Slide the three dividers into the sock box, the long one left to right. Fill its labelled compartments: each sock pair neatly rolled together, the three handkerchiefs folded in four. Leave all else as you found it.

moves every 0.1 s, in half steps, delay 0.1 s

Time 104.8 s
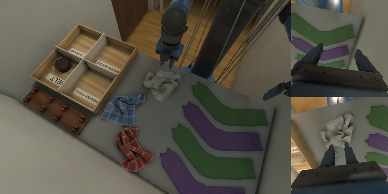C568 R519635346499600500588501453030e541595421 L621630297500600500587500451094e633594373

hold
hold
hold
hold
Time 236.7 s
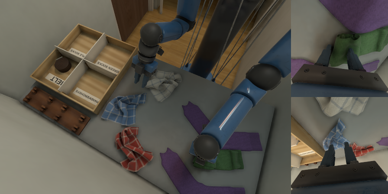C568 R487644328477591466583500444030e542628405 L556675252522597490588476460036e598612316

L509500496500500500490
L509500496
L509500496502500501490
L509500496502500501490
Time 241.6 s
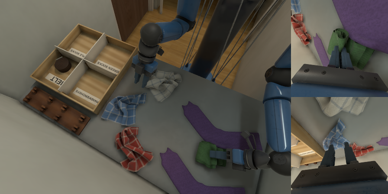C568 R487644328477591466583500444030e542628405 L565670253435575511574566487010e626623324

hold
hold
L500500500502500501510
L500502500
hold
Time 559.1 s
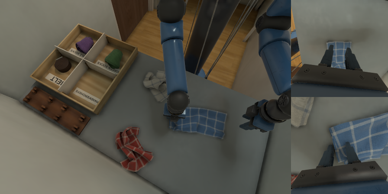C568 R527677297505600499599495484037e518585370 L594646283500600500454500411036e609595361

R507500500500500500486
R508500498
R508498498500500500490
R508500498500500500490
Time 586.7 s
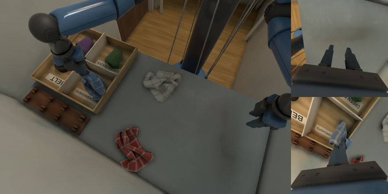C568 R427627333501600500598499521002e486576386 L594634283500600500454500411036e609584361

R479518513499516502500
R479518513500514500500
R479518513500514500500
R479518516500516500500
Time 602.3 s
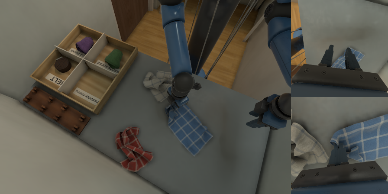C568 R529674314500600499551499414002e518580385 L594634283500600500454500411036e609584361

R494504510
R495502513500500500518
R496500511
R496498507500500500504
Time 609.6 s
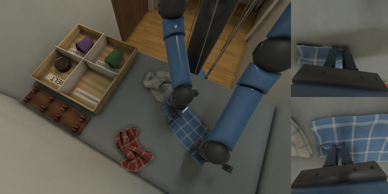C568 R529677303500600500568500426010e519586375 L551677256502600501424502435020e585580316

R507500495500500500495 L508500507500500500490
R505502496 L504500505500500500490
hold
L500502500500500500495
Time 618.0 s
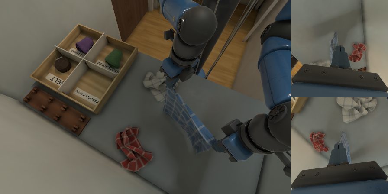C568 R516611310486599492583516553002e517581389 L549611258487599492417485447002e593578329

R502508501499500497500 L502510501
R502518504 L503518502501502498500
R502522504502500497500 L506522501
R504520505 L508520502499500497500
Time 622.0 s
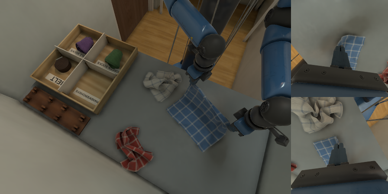C568 R547647330500600500584500554002e517584404 L581647278500600500416500447002e606584353

R483506486 L485506487
R483508486500498500500 L485508487500498500500
R480508486 L486508485500498500500
R480510486500498500500 L486508488
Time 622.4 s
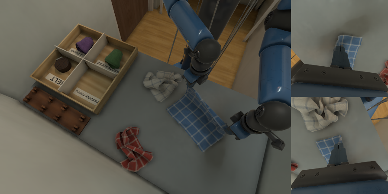C568 R543648326501600500584500555002e518584402 L577648274500600500416500445002e605584349

R481510485 L486510488500498500500
R481512485502498501500 L486512485
R481516485 L484516484500498500500
R480520484499498502500 L484520484500498500500
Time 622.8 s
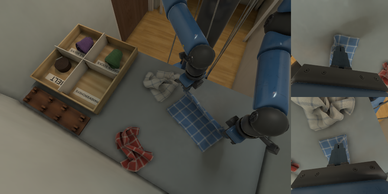C568 R539651323501600501583499556002e518583399 L574651271500600500417500444002e603583345

R479524481 L484522484500498500500
R479526481500498500500 L483524486
R480526484 L483526486500498500500
R481524485500498500500 L485526487
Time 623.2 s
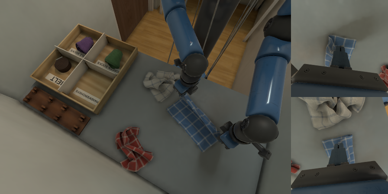C568 R534657319500600500582500557002e518583395 L570656268500600500418500443002e600582339

R485524487 L486524488500498500500
R485524489 L488522489
R485522489499498502500 L490522490
R487522490 L489522491
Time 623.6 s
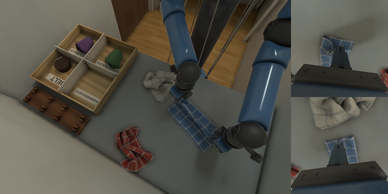C568 R531662316500600500581500558002e518582391 L567662265500600501419501442002e598580335

R487522490 L491522492499498502500
R487522490 L492522491
R490520490500498500500 L492520491
R491520492 L492520493
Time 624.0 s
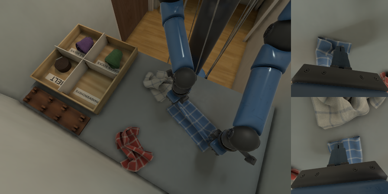C568 R528667313500600500581500559002e518581387 L565667263500600500419500441002e596579330

R491520492 L492520493498498499500
R492522493 L494522494
R493520496 L494520494
R497510498
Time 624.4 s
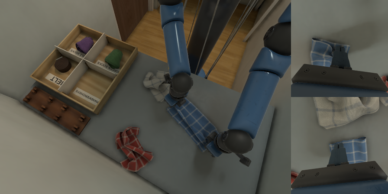C568 R526672312500600500580500559002e518580383 L564672262500600500420500440002e593577326

R500502500500498500500
hold
R501500503500500500500 L502500501
R499502502 L500500500
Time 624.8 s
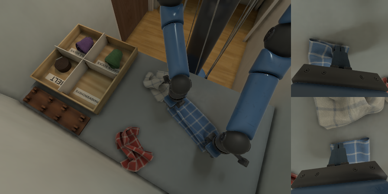C568 R526673312500600500580500560002e518580383 L563673262500600500420500440002e593577326

R500510500 L496500495
R500516500 L493502492
R500516500 L492502491
R500514500 L492502491
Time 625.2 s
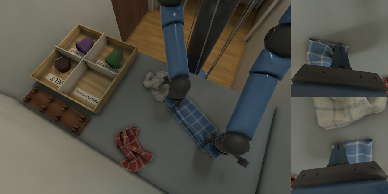C568 R526675312500600500580500560002e518579381 L562673261500600500420500440002e592576324

R499512502 L492500491
R498508503500500500511 L492500491500500500512
L493500492
R497506505502500501517 L493500492500500500520
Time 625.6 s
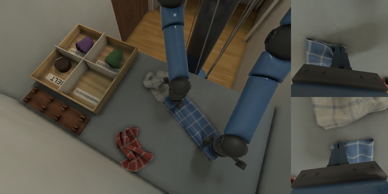C568 R526676311500600499580500560002e518579381 L561673259500600500420500440002e590574320

R494506503 L494500494
R491502495500500500514 L493500496500500500523
R492498493 L491500495
R496498495500500500506 L491498492
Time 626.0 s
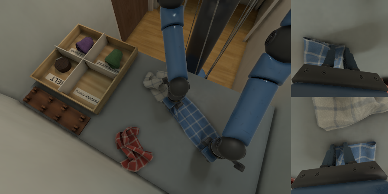C568 R525677311500600500580500560025e518578380 L559674257500600500420500441029e589572318

R496500495 L491498492
R494500494 L489498491
R493500496 L487498490
R493498496 L487498490
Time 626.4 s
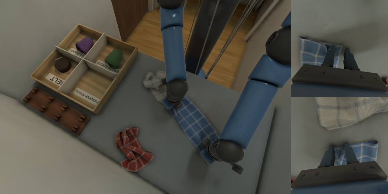C568 R524677310500600500580500560031e517578378 L557673256500600500420500440029e586569314

L488496493
R499498497 L488494493
R498486499 L491488495
R498472499 L494478494
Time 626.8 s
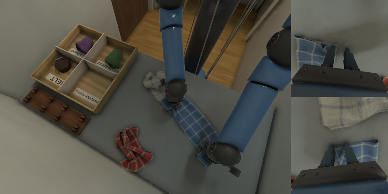C568 R523677309500600500580500560031e517578379 L554672254500600500420500440029e584567312

R500458500 L497468498
R500450500 L497462501
R501466503 L500474500
hold
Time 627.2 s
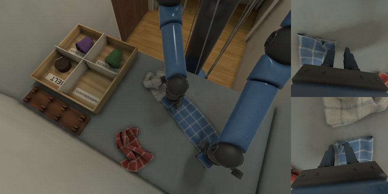C568 R523667309500600500580500560031e517580384 L553666253500600500420500441029e586571316

R500500500 L502500501
hold
hold
B500501500
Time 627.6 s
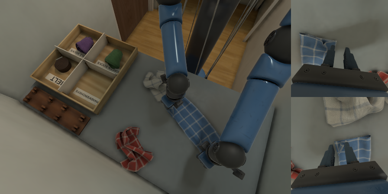C568 R523667309500600500580500560031e517580384 L553665253500600500420500441029e587571317

B500508500
B500520500
B500532499
B500540499
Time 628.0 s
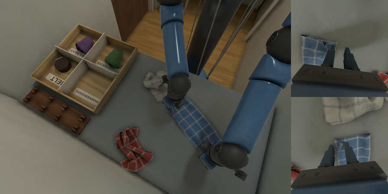C568 R527667307501600500580499560031e523580380 L557665251501600499420500441029e593571313

B500544500
B500542500
B500534500
B500522499
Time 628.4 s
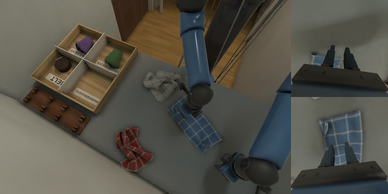C568 R545667297500600500580500560031e539580371 L575666241499600500420500441029e609571304

B500509499
hold
hold
hold
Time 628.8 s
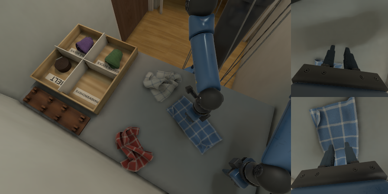C568 R547667296500600500580500559031e541580370 L577665239500600500419500441029e611571303

hold
hold
hold
hold
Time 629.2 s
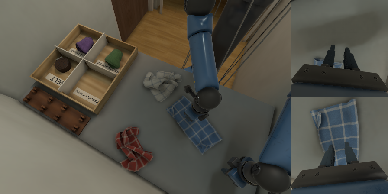C568 R547667295500600500580500560031e541580370 L578665239500600500419500441029e611571303

hold
hold
R495486481500486500500 L506488517500486500503
R494474459500472500500 L514478536502472501500
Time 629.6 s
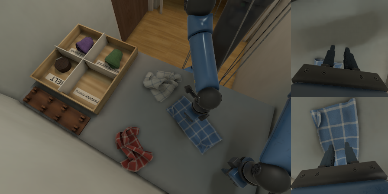C568 R546667295500600500580500561031e541579369 L577665240500600500420500440029e612572305

R495470453498468499500 L519476543501468503500
R495472458498470499500 L517474542501468503504
R493470457498470499500 L513474542502468501500
R492472458501468498503 L509474540500468500500
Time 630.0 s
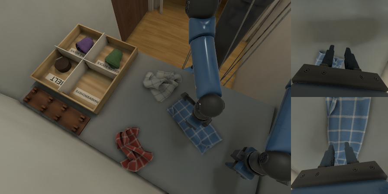C568 R545661285501600499563500578031e541576360 L581659249498600500437499422033e618579318

R495474460501468498500 L508476537500468500500
R499474462498468499500 L509478536502468501500
R499474465498468499500 L509478533502468501500
R501474466498470499500 L508476530502468501503
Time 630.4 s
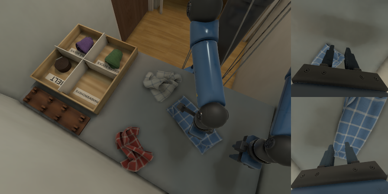C568 R544655276502600499542500591034e540572352 L583654257498600500458499409033e623582327

R504474470498470499500 L505476528502468501500
R506474473500468500500 L501478526502470501500
R508474474500468500500 L500478523502470501500
R509476477498468499500 L499478518502468501500
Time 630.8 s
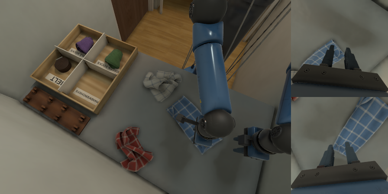C568 R545649270503600500519500598034e541568346 L584649263497600500481499402036e625583332

R511478481499470497500 L497480517502468501500
R513478482501470498500 L496480514500470500500
R513478482500470500500 L496480514500472500500
R513478485500472500503 L494478515500472500500
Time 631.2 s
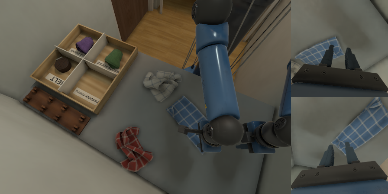C568 R548644265504600500495500600034e542565342 L583644266497600499505500400036e627583335

R515478486500472500500 L494478515500472500500
R515480486500472500500 L495480513501470503500
R514480483501470498500 L493482512501470503500
R516480484501470498500 L493482512500472500503
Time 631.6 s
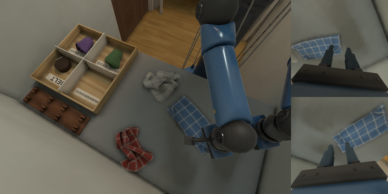C568 R551640262504600501473500596037e543561338 L582640269496600499527500404036e628584337

R518480485498472499500 L491480511500472500500
R519482488500472500500 L491480508500470500500
R519482488500470500500 L491482508500470500500
R518482489500472500500 L491482508499474502500
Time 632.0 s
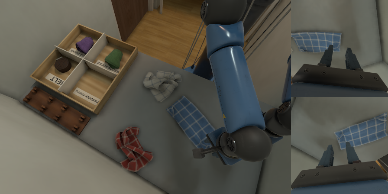C568 R555636259504600503452500588037e545558334 L580636271496600497548500412039e628584338

R511488493501484498500 L494490506499484502500
hold
L500500500
hold
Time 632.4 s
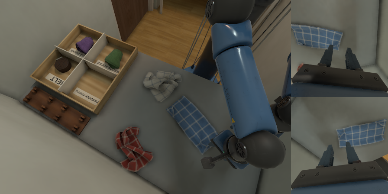C568 R557634257505600503444500583037e546556333 L579634272496600496556500417039e628584339

hold
R500508500e501510503 L500506500e499506497
R500520500e501522503 L500518500e499520497
R500532500e501536503 L500532500e498532499
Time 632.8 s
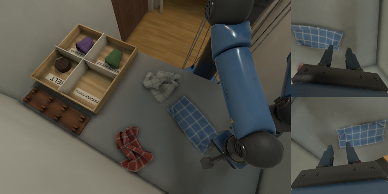C568 R557636257505600503444500583037e546558333 L579636272496600497556500417039e628586338

R500542500e500542500 L500542500e498540499
R500552500e501542498 L500552500e500542500
R500552500e501540498 L500554500e500542500
R500544500e500540500 L500546500e500542500
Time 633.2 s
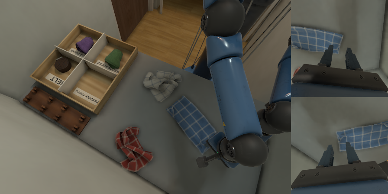C568 R557647257505600503444500583037e546567332 L579647272496600497556500417039e628595338

R500540500e502542501 L499538502e498540499
R500538500e501542503 L501538503e498540499
R500540500e502542501 L500540500e498540499
R500540500e502542501 L500540500e498542499
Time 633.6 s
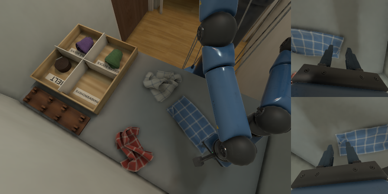C568 R557656257505600503444500583037e546576332 L579656272496600497556500417039e628604339

R500542500e502542501 L500542500e498542499
R500542500e502542501 L500542500e498542499
R500540500e501544503 L500540500e498542499
R500534500e500546504 L500534500e499542497
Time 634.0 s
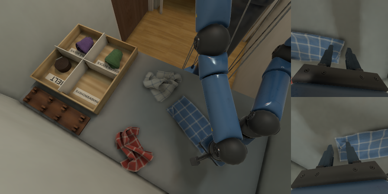C568 R557665257505600503444500583037e546586332 L579665272496600497556500417039e628614338

R500526500e500544504 L500524500e499538497
R500512500 L500512500
hold
hold
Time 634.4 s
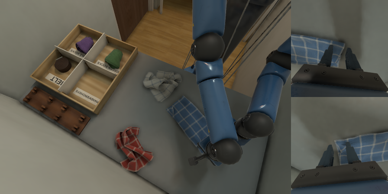C568 R557669257505600503444500583037e546591333 L579669272496600496556500417039e628619338

hold
hold
R500510500501500503500 L500508500502500501500
R500518500 L503518499503502502500
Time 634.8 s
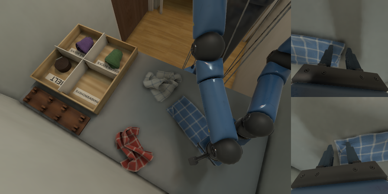C568 R557670257504600504444499583037e546591332 L579669272495600497556500417039e628619338

R502518501503502502500 L503520499503502502500
R502516501503502502500 L501516498503502502500
R501514498502502504500 L500514500503502502500
R500514500 L500514500503500502500
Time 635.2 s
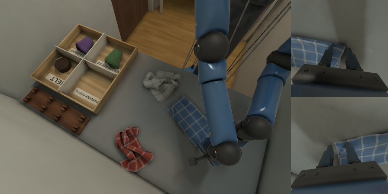C568 R557674257502600506445496583037e547586328 L579673272494600500555503416039e628619338

R500510500 L500512500
R499510502 L500510500
R500508500 L499508502
R499508502 L500508500
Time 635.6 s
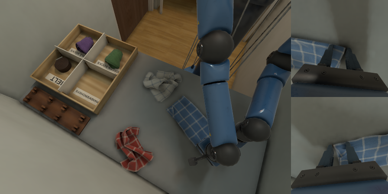C568 R557676257502600506445496584037e547583326 L579676272493600501555504417039e628619337

L500504500
hold
hold
R500500500
hold
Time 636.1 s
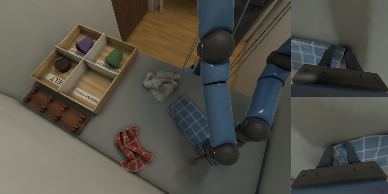C568 R557676258502600506445496584037e547582325 L579676272493600501555504417039e628619337

hold
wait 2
R502500501
R503500499
hold
